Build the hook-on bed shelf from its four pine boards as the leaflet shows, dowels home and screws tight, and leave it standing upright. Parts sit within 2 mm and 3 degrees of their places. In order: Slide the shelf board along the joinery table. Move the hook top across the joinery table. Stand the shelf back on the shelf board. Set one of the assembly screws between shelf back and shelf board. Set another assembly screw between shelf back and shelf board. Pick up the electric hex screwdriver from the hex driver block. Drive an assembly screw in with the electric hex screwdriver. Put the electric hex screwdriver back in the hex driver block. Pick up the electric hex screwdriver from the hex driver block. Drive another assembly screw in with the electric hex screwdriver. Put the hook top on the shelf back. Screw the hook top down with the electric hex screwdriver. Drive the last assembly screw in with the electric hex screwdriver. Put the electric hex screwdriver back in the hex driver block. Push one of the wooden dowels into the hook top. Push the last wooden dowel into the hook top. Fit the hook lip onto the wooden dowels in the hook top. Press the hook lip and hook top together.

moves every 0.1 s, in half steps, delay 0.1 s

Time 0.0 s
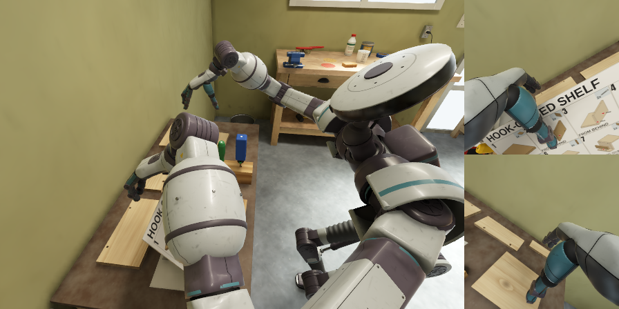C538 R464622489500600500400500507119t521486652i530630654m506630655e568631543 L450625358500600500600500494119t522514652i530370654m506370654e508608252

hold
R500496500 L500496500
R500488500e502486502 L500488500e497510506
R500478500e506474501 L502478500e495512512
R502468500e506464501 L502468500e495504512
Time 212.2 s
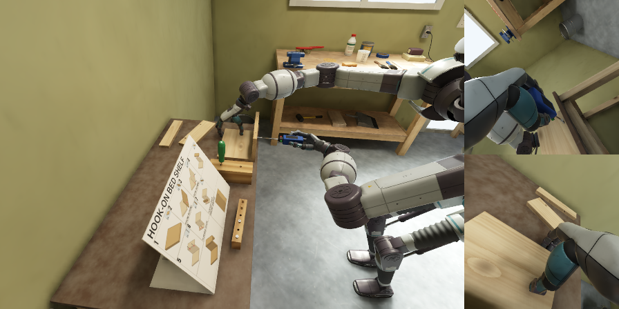C538 R500676515514599497402514512090t521503653i530613655m505613654e626607552 L582681505401499514486501401035t522470653i531415654m506414654e594650369

L492500503
L492500501
hold
Rt501505501 L490500501t504455483i498531489m501516495
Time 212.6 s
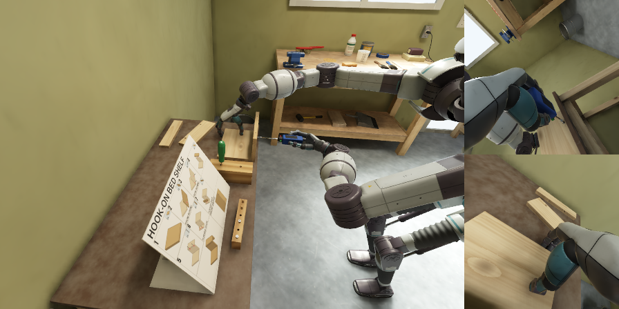C538 R500676515514599497402514512090t521503653i530613655m505613654e626607552 L582681506401499514486501401035t522470653i531415654m506414654e594650369

L490500501
L488500499
hold
Rt500504500 L488500499
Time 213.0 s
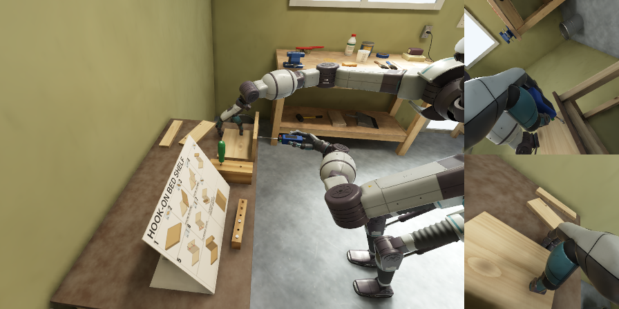C538 R500676515514599497402514512089t522504654i530614654m505614654e626607552 L582681506401499514486501401035t522470653i528415654m506415654e594650369

Rt500503500i501499500
Rm501499500 L490500501e494490503
L488500501t500455482m500513495
Rt501502500i500498500
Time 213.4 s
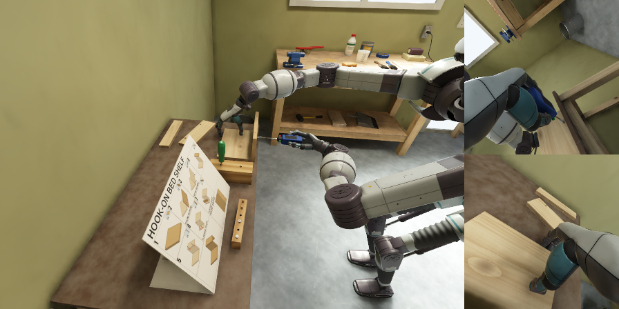C538 R500676515514599497402514512089t521504653i530614654m506614654e626607552 L581681506401499514486501401035t525471653i528415654m506416654e594650369

L488500501
hold
Rm500498500 L486500499
Rt500501501 Lt499455483
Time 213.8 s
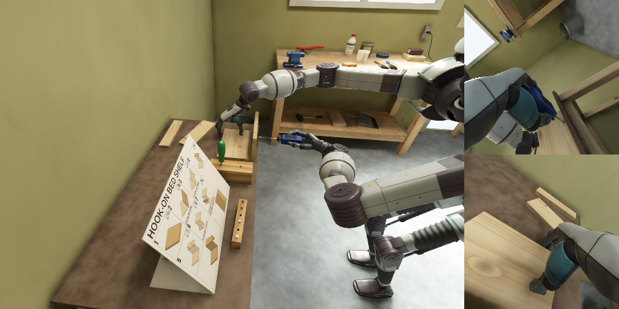C538 R500676515514599497402514513089t521504653i530614654m506614654e626607552 L581681506401499514486501401035t524470653i528415654m505416654e594650369

Ri499498501 L486498501
L486498501
Rm499498501 L486500501498500502500
Rt501500499 Lt498455482i502532488
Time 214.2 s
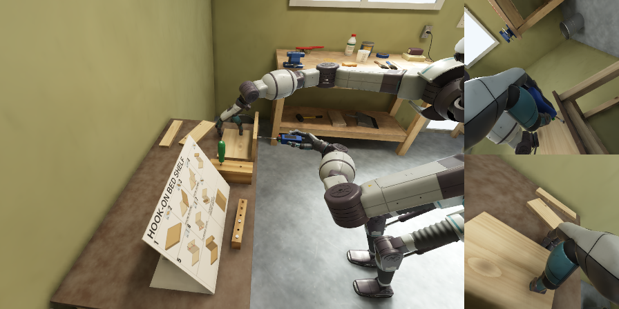C538 R500676515514599497402514512089t521505654i530614655m506614654e626607552 L580680506401499514486501401035t524470653i528415654m505416654e594650369

Rt501499499i500497500
Lt497455482
Rt501499500m500498499 L488498499
Rm500498499
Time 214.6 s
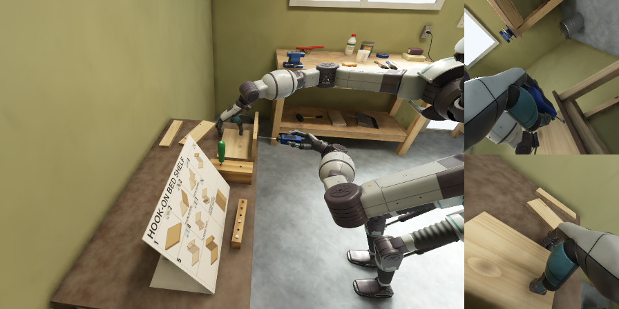C538 R499676515513599497402513512089t521504653i530613655m505614655e626607552 L580681506401498514486501401035t523470653i531415655m506415654e594650369

Rm500498499
Rt501499501
hold
Ri500498500
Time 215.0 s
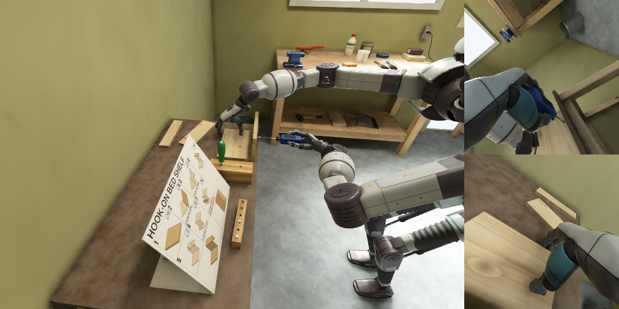C538 R499676515513599497402514512089t521504653i530613655m505613654e626607552 L580680506401498514486501401035t523470653i531415654m506415654e594649369

hold
Rt501499500 Lt498456483i499531488m501515495
hold
hold
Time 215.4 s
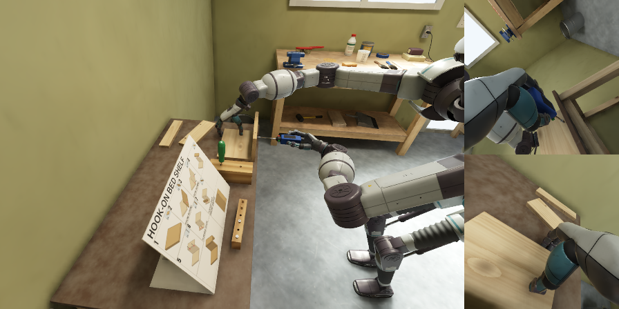C538 R499676515514599497402514512090t521503654i530613655m505613654e626607552 L580680506401498514486501401035t523470653i531415654m506415654e594649369

Rm501498500
hold
hold
hold
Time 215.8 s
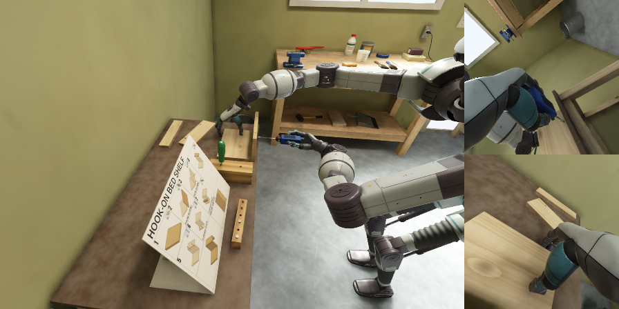C538 R499676515514599497402514512090t522503654i530613655m506613654e626607552 L579680506401498514486501401035t522470653i531415654m507415654e594649369

hold
hold
Rt500499500
Rt500499499m500499501
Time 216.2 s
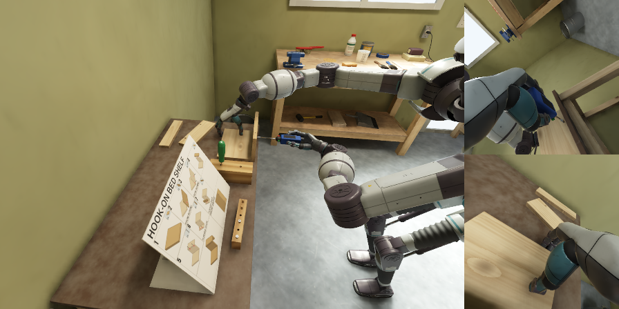C538 R499676515514599497402514512090t522503654i530613655m506613654e626607552 L579680506401498514486502401035t522470653i531415654m507415654e594649369

hold
hold
Rt500499500m499498500 L494500501
Ri500499500
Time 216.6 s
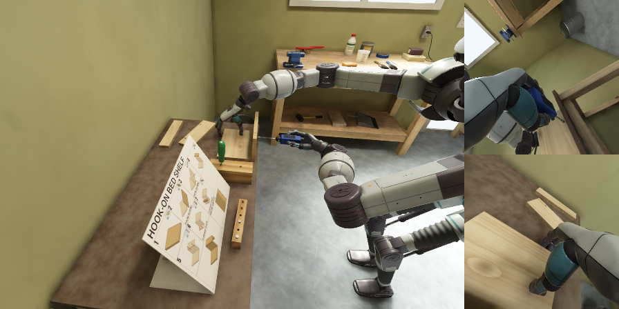C538 R499676515513599497402513512090t521502653i530613655m506613655e626607552 L579680506401498514486502401035t522470653i531415654m507415654e594649369

hold
hold
hold
Rm500499499 L492500501
hold
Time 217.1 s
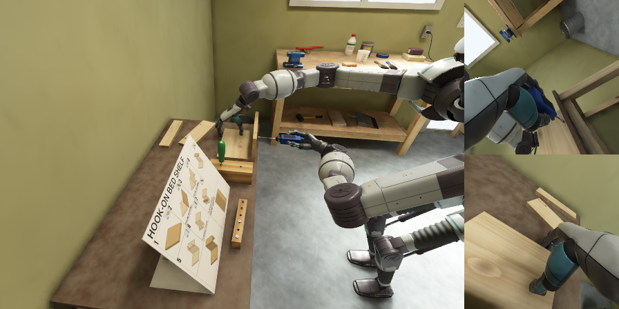C538 R499676515513599497402514512091t521502653i530613655m505614654e626607552 L579680506401498514486502401035t522470653i531415654m507415654e594649369

L490500501
hold
Rt500500501i500498500
L488500499
Rm501498500
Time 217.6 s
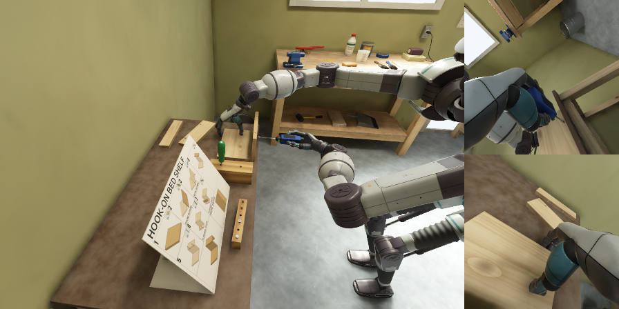C538 R499676515513599497402514512091t521502653i530614654m505614654e626607552 L579680506401498514486502401035t522470653i531415654m507415654e594649369

hold
L486500501
hold
Rm500497500 L486498501
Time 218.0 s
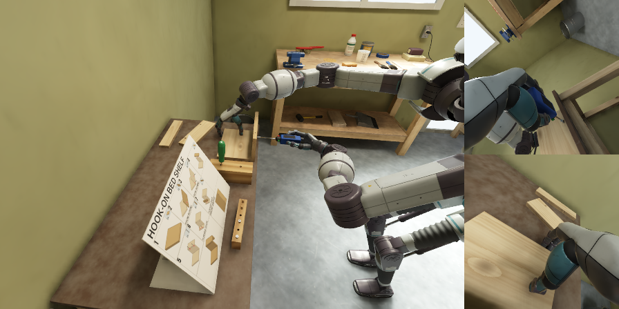C538 R499676515514599497402514513090t521503654i530614654m506614654e626607552 L579680506401498514486502401035t522470653i531415654m507415654e594649369

L484500501
Ri500497500
L484500499
Rm500497501
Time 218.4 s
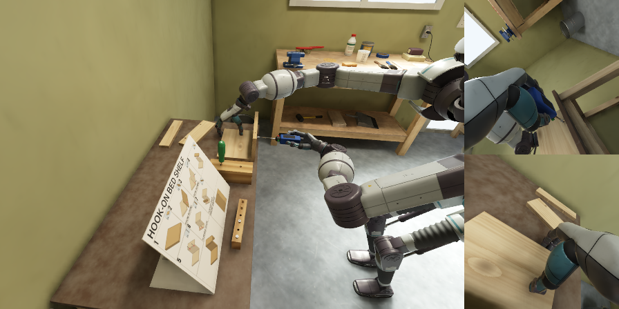C538 R499676515513599497402514513091t521503654i530614654m506614654e626607552 L579680506401498514486502401035t522470653i531415654m507415654e594650369

Rt501500499i500497501
L484500501
Ri500496501m499496500 L484500501
Ri499496501 L484500499
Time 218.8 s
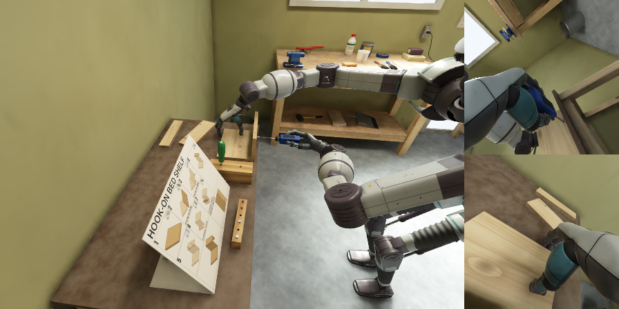C538 R499676515513599497402513512091t521502653i530614655m506614655e626607552 L578680506401498514486502401035t522470653i531415654m507415654e594649369

L484500499
Ri499495500
L484500501
Ri500495500 L482500502
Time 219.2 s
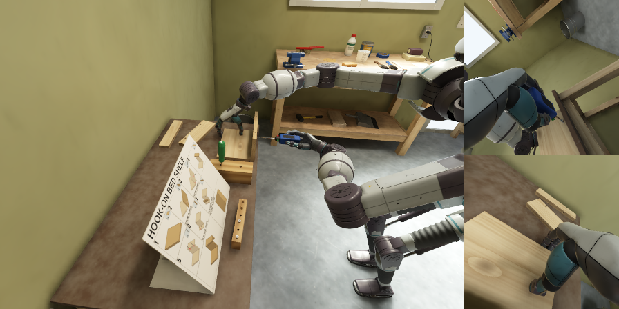C538 R499676515513599497402513512091t521502653i529614655m505614655e626607552 L578680506401498514486502401035t522470653i531415654m507415654e594649369

Rm500495499
Rt501500501 L484500499
hold
Rt501501501
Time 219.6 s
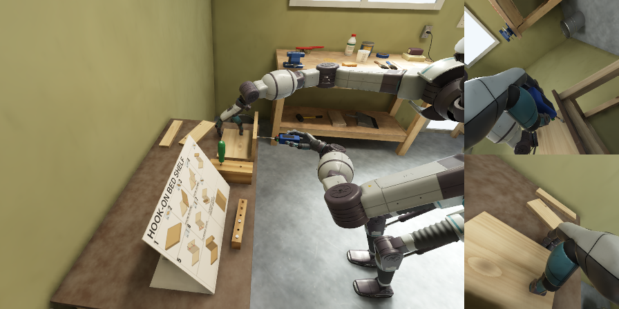C538 R499676515513599497402513512091t521502653i530614655m505614654e626607552 L578680506401498514486502401035t523470653i531415654m507415654e594649369

Rm501495500
Ri500495500
Ri500494500
hold
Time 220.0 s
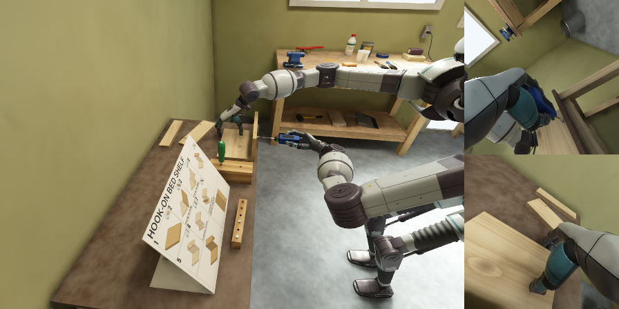C538 R499676515513599497402514512091t521502653i530614654m506614654e626607552 L577680506401498514486502401035t523470653i531415654m507415654e594649369

hold
hold
Ri500495501m500494500 L488500499
hold
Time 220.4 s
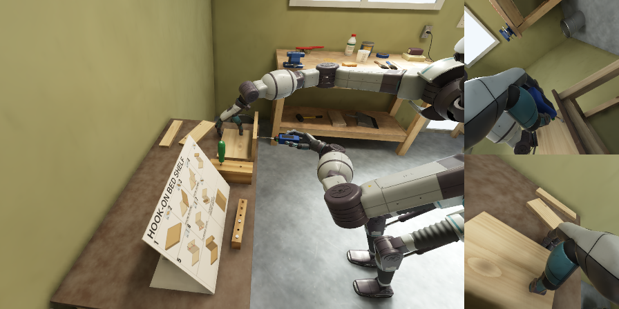C538 R499676515513599497402514512091t521502653i530613654m506614654e626607552 L577680506401498514486502401035t523470653i531415654m506415654e594649369

hold
L488500501
Rm499494500
L488500499
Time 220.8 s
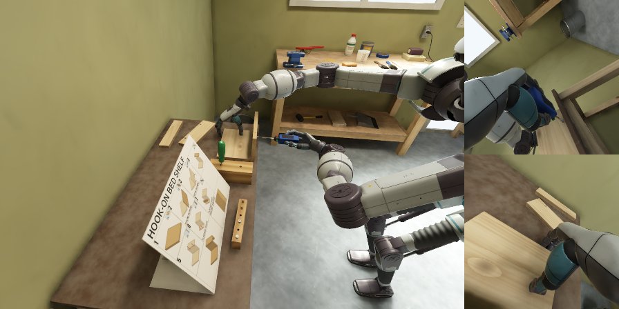C538 R499676515513599497402514512091t521502653i530613655m506613654e626607552 L577680507401498514486502401035t524470653i531415654m506415654e594649369

L486500499
hold
hold
L486500501
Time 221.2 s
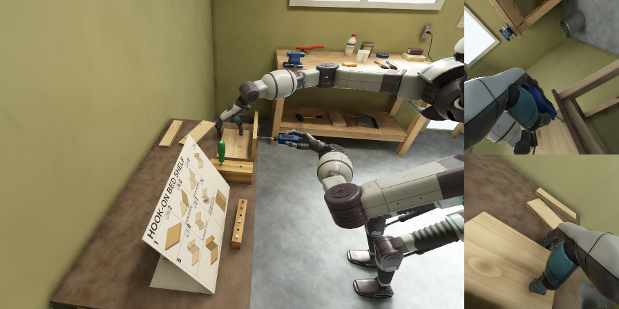C538 R499676515513599497402513512091t521502653i530613655m505613654e626607552 L577680506401498514486502401035t524470653i531415654m506416654e594649368

Rt501502500i500494501m500494500
L486500499t495456483
Ri499494500 L486500499
L484500499
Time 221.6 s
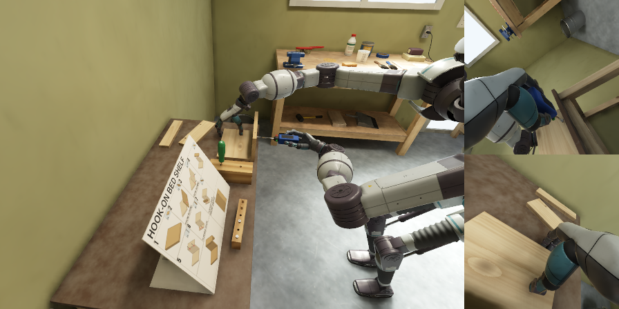C538 R499676515513599497402513512091t521502653i530613655m505614655e626607552 L577680507401498514486503401035t524471653i531415654m506416654e594649369

Rt501502500
Ri500494500m501494500
L484500501
Le490482503
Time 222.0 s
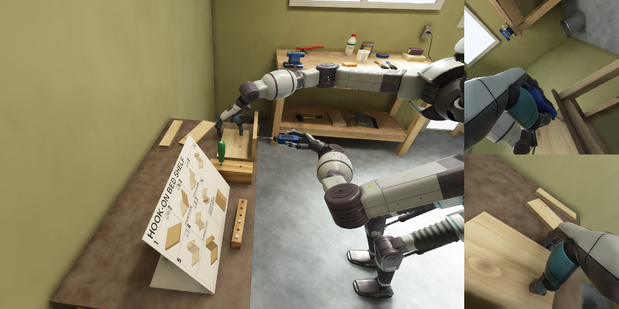C538 R499676515513599497402513512091t521502653i530613654m506614655e626607552 L576680507401498514486503401035t524471653i531415654m506416654e594649368

L484500499
L484500499
hold
Ri500493501 L484500501
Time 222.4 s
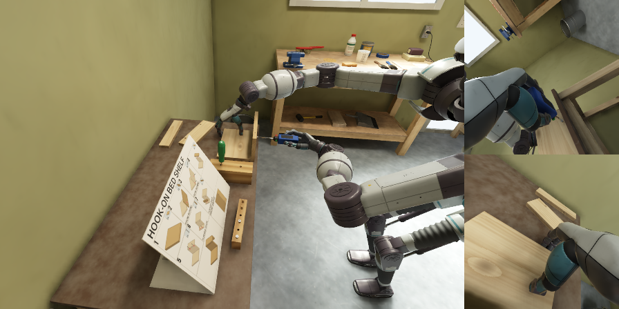C538 R499676515513599497402513512091t521502653i530614654m506614655e626607552 L576680507401498514486503401035t524471653i531415654m506416654e593649369

L484500501t493456483i498532488
L484500499
Rt501503501m499493500 L484500499
hold
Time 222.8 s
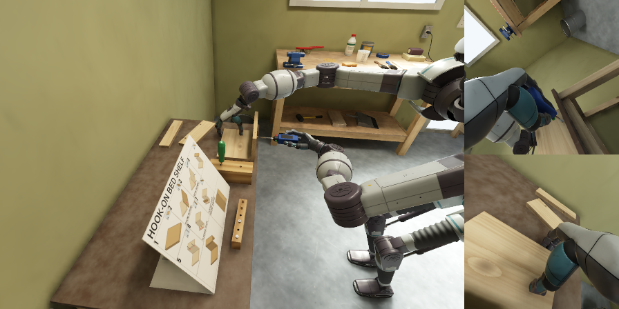C538 R499676515513599497402513512091t521502653i530613655m506614655e626607552 L576680507401498514486503401034t525471653i528414654m506417654e593649369

Rm499493499 L484500501
hold
Rm500493499 L484498499t491456483m501512496
L484498499
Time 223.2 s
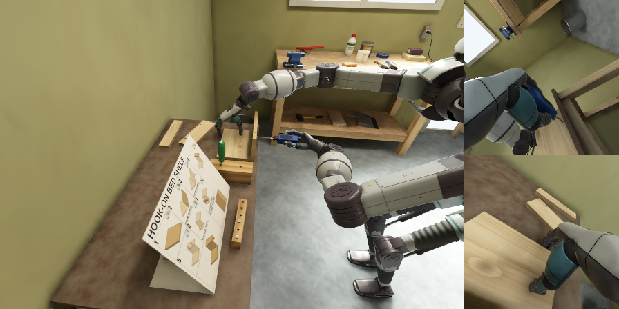C538 R499676515513599497402514512090t521503653i530613655m505613654e626607552 L575680507401499514486503401034t526470653i528414654m506417654e593649369

hold
hold
Lt489456483
hold
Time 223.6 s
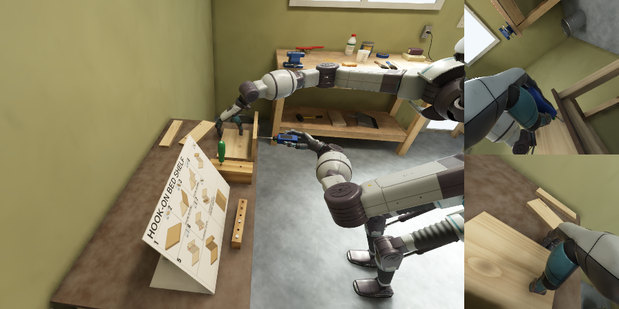C538 R499676515513599497402514512090t521502653i530613655m505613654e626607552 L575680507401499514486503401034t525470653i527414654m506417654e593649369

L486500499
Rm501493500
Rt502503500 Lt488456483
L486500501
